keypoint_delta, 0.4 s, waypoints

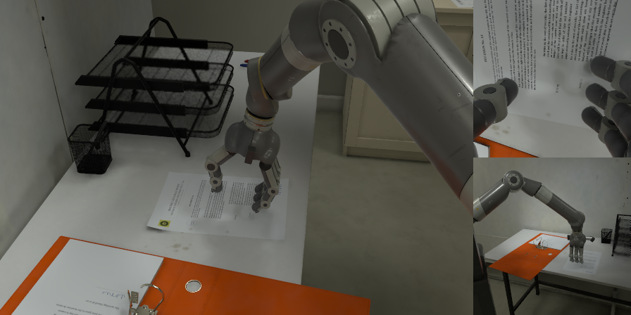R -4 692 874, -22 97 3, 97 23 -13, 69, tips 0 -47 176, 30 45 178, 0 45 178, -30 45 178. Camera 752, -1 57 82, 100 1 0

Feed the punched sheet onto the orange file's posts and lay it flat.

R497504505495499500503501499t500500500i500500500m500500500r500500500
